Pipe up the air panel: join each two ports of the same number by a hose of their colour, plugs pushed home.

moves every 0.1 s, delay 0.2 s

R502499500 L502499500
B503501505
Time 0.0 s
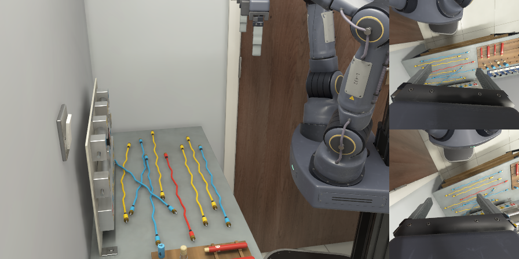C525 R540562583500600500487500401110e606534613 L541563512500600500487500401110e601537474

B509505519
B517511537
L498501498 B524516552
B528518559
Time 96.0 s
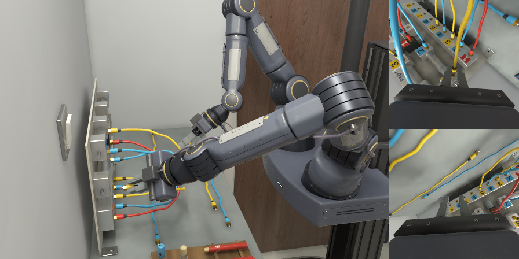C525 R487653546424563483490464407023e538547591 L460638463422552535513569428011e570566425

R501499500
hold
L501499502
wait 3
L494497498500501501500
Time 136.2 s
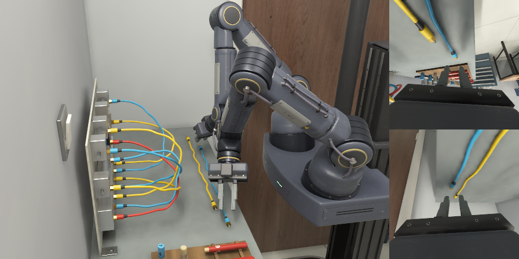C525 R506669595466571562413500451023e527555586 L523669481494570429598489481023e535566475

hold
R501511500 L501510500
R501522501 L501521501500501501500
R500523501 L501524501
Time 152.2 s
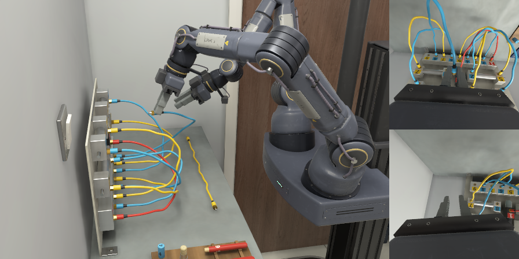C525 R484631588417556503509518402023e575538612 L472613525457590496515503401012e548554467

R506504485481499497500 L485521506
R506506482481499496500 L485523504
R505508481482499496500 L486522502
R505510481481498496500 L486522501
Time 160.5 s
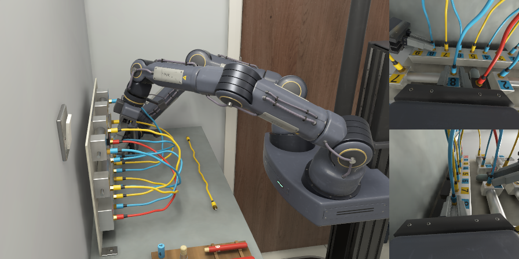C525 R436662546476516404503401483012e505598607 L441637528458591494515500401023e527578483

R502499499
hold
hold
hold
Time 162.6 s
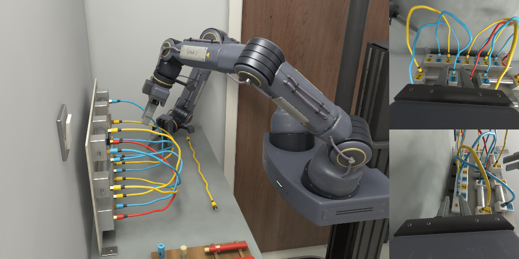C525 R462662570449513415503402483023e521582628 L464621531457590496513502401028e540560474

R549490511515503504500 L528486494499492503500e517487495
R539495509515506502500 L527493492498490503500
R526502507514510501500 L526497492498490503500
R514509505513513501500 L525503491498489503500
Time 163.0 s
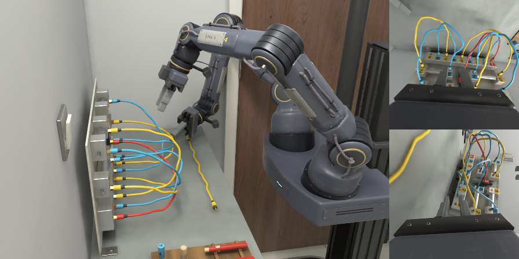C525 R483658576442525422507407465023e534568630 L476611530455589492522502402028e549553472

R506513504513514500500 L525507490498488504500
R500515504513514498500 L526510490498487504500
R496516505513514497500 L527513489497486503500
R494514506512514496500 L525516489497486502500
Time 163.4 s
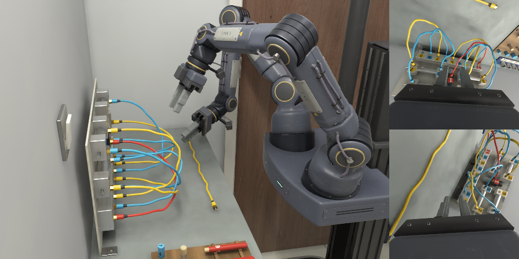C525 R490663579428540444497417444023e537563628 L488613526452585480540501408028e557546472

R493513507512515496500 L524519488497485503500
R494510508511515495500 L524521487497485503500
R495507509511515495500 L524523487497485502500e494502509
R497503511511515494500 L523524487497485502500e491504509
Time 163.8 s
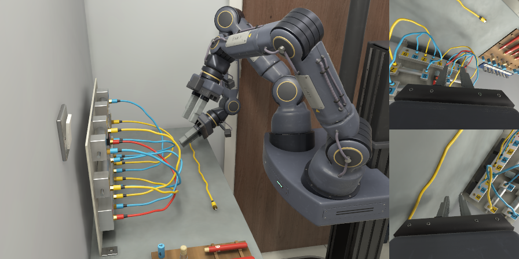C525 R487668581421551465482427434023e532563622 L497619522454583467557499418028e558545475

R498500513512515494500 L522526487497485502500
R501498515511515494500 L521526487497485502500
R504498517511515493500 L520527486497486502500
R507497520511515492500 L518528486497486501500
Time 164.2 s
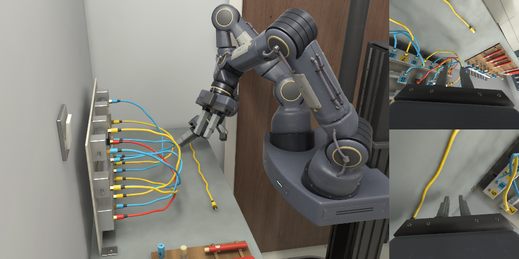C525 R485670586421561492462441429023e529559611 L507630516460579454574498432028e555546479

R510495521511514492500 L517528487497486501500
R513494524511514492500 L515528488497487501500
R515493526511514491500 L514528487498488502500
R516492526510514491500 L511527488498489502500e484514509
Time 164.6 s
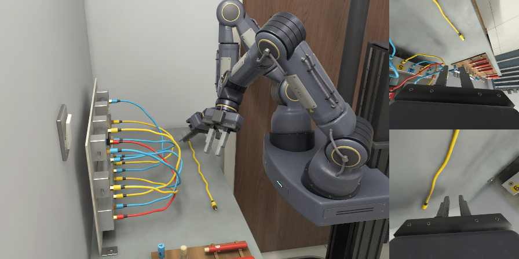C525 R488669594430569518441458431023e532552601 L514642511469576442586497450028e551549485

R516492526510514491500 L509527489498490502500
R515494526511514491500 L506527489498491501500
R513496525511514490500 L504526490499492502500
R508499521511514490500 L500525491499493502500
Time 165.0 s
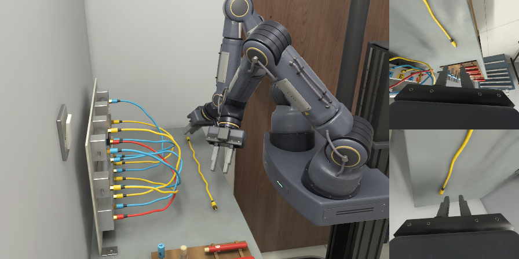C525 R494666605445573542424477439023e537547594 L519654506478573435594498465028e544555490

R502502515510513491500 L497523493499495502500
R494508506506508494500 L490520495
R488512500 L486515496
R491509498 L491508498
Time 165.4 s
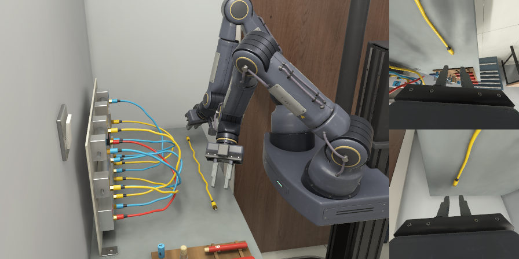C525 R496666614467570563411499455023e532550586 L518667502483571431597500476028e537564495

hold
hold
hold
R501499500
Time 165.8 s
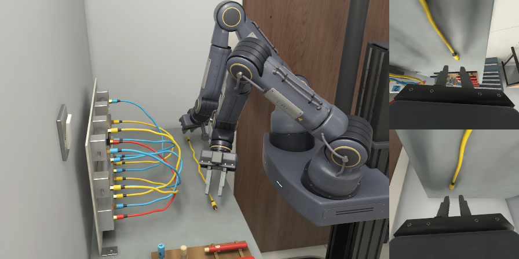C525 R493670614469570564410500456023e530552584 L515670501483571431597500476028e535566496

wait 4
L502499500
hold
hold
hold
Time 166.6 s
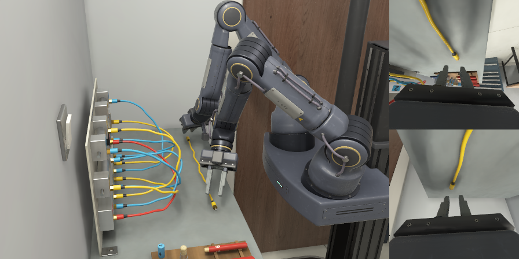C525 R493670614469570564410500456023e530552584 L515670501483571432597500476028e536565495

R501510500 L501511500e493510501
R502521500 L501521499500501500500
R501523500 L501523499
R501518499 L501519500
R501509499 L501510500
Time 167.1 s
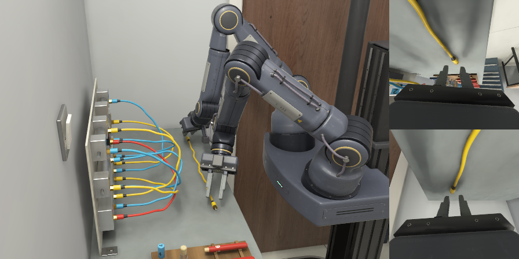C525 R493674614469570564410500456023e526556583 L515674501483571431597500475028e533569496

R501503499
hold
R501501499499500500477 L501501499500500500489
hold
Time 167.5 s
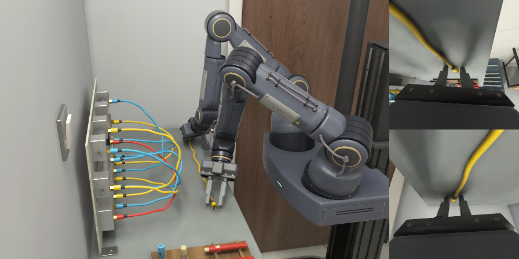C525 R493679614468570564410500456023e522560581 L515679501482571431597500475028e531572499

R501500500
R499500499500500500500 L501501499501500500500
R499500499
hold
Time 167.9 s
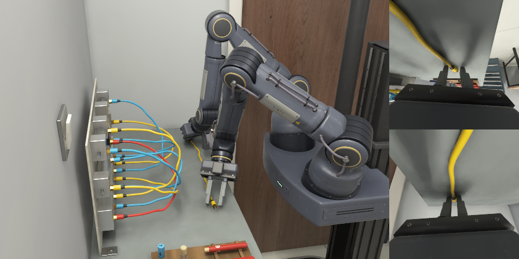C525 R494679614469570564410500456012e522560581 L515679501482570431597500475018e531572499

hold
hold
L500501499500500500491
L500501499500500500491
L500501499500500500491
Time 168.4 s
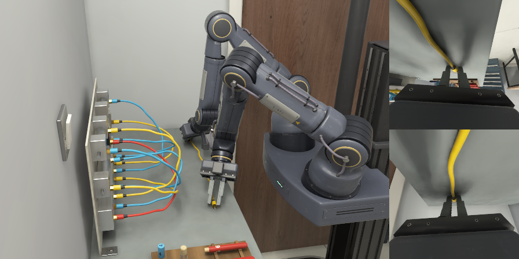C525 R493679614469570564410500456011e522560581 L515679501482571432597500475018e531572499

L501501499501500500493
L501501499501500500494
L501501499500500500494
L501501499500500500494
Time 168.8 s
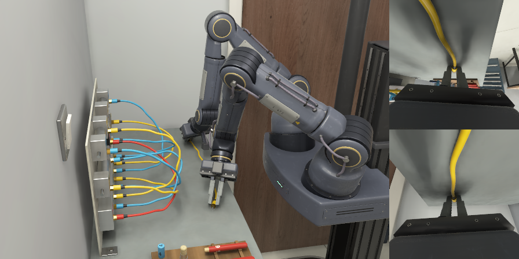C525 R493679614469570564410500456011e522560581 L515679501482571432597500475012e531572499

hold
hold
hold
R503490500 L503490499
R506478500 L507479500
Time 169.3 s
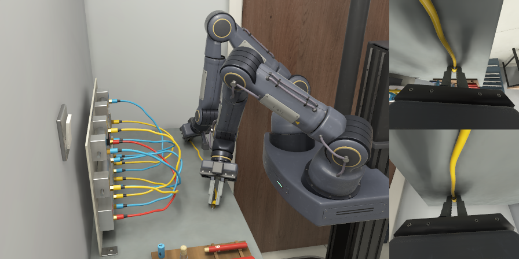C525 R493679614469570564410500456011e522560581 L515679501482571431597500475012e531572499

R513469502 L513470501
R517468502499499501500 L517467502e515478490
R513473496496496505500 L515468502500501499500
R504481488492492509500 L510471502500502497500
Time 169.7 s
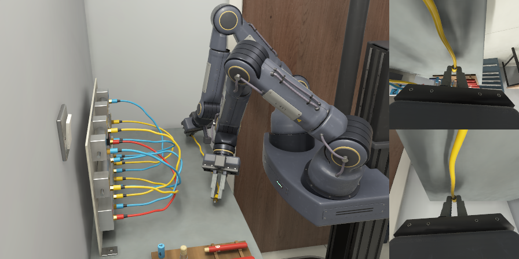C525 R497670615469571563410500456011e533550586 L518670502482571432597500475012e537564495

R496490480491489511500 L505475502500503497500
R491495475490488511500 L503477502500503497500
R487500470489489511500 L501481502500503497500
R484503468489489511500 L499484503500503498500
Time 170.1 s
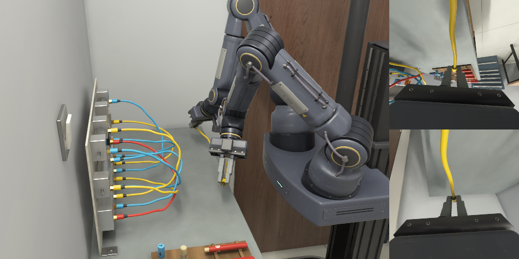C525 R498663610454572553416485447011e541545591 L522659503482572433596497472012e542558492

R483507468490488511500 L497487502500504499500
R483508469489487511500 L497489502500505499500
R486509469489487510500 L496491502500505499500
R488509471489488510500 L495493503500505499500
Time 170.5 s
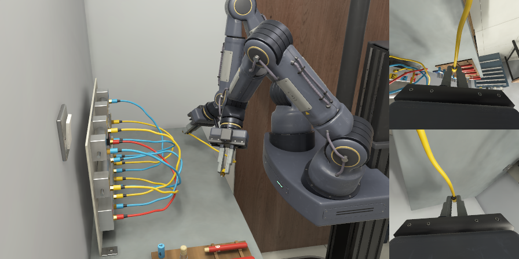C525 R491664597436570532430464438011e538547593 L521652504481572434594494467012e546554489

R490508472489487510500 L493495502500505499500
R492507476489487509500 L493496502500505500500
R496505479488487508500 L493497502501505500500e499501495
R499503482488486508500 L492498502501506500500
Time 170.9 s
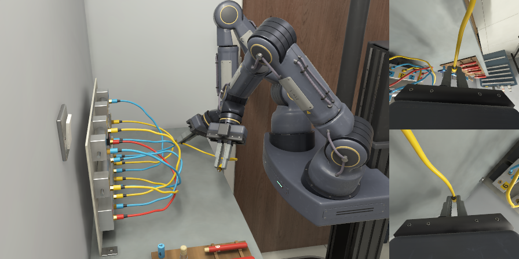C525 R485668585422562508449444435011e528556598 L519649505477573435591493460012e547552488

R501501486488486508500 L491499502500506500500
R503499489488486507500 L492499503500505501500
R505497491488486507500 L491500503500506501500
R506494494488486506500 L491500502501506501500
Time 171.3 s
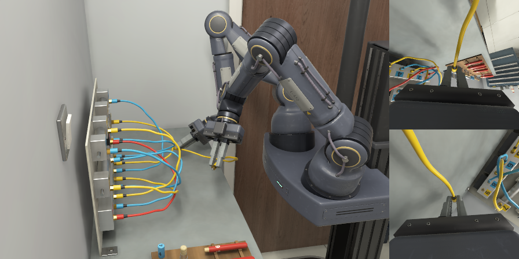C525 R484670577417552482469428438011e522565607 L515648506472573438588493452012e547553487

R508491496488485505500 L491501502501506500500
R510489498488485504500 L491501502501505500500
R511488500488486503500 L490501502500505501500
R511487501487485503500 L490501501500506501500
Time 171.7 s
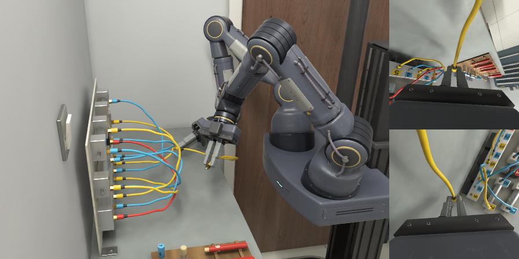C525 R487668575420538454489415449011e525570622 L510648508466573441583494444012e547553486

R512488501487485502500 L491502502501506501500
R511489502487486501500 L491502502501505501500
R504491500487486499500 L491502501501505501500
R494494497488487499500 L491501501501505501500
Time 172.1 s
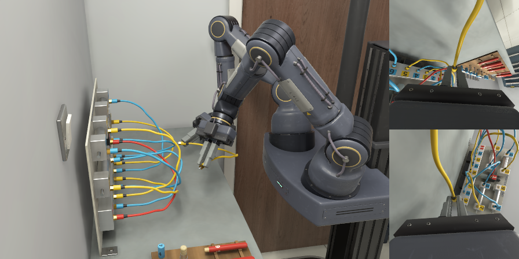C525 R491663576429526434500407463011e529571628 L506649509461573444578495438012e546553486

R476497491492492499500 L491501501501505501500
R461499486497497500500 L491501502500505501500
R454500483 L492502502500504501500
R452500483e483506481 L492501501501504501500
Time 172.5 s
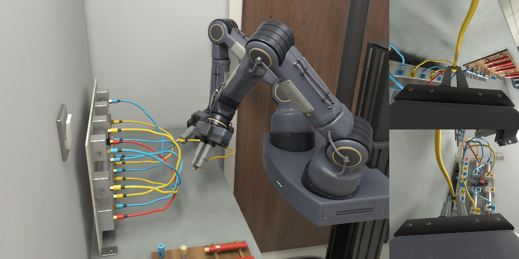C525 R487661575442515420504402479011e527575629 L501650510456573448574496432012e546554485

R452501482 L492501501501504501500
R453501483 L492501501501504501500
R453500484 L493501502500504501500
R454500484 L494501502500504501500
